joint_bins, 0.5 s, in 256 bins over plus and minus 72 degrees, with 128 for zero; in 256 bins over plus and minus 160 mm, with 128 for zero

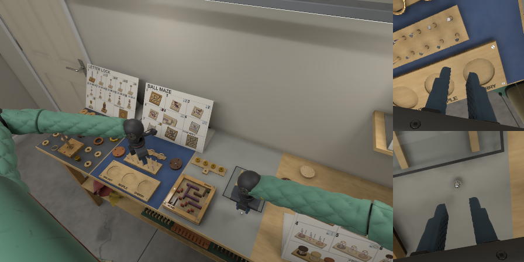R joints 96 46 -120 126 -103 66 -99, 579 -166 78, 0 0 -100, 1 -100 0, 29. L joints 85 70 -100 130 78 -79 28, 565 326 142, 0 0 -100, -56 -83 0, 22. Torso joints 777. Base. Camera 148 -209 989, 59 34 -73, 47 -88 -4

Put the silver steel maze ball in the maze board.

126 127 126 126 126 126 128 67 128 128 128 128 129 128 128 50 125 128 128 128
